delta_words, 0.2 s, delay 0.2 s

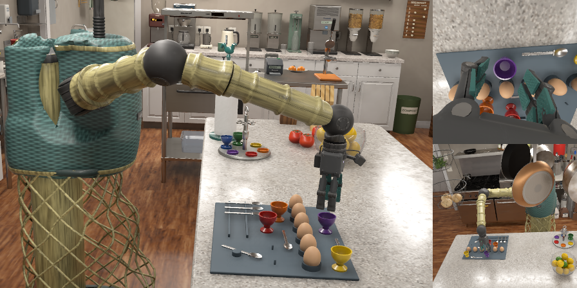R 338 559 1409, 0 100 0, -38 0 -93, 66. Base. Camera 665, 1 28 96, 100 -4 0

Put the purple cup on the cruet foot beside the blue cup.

R left 1 down 38 near 1 B500500500
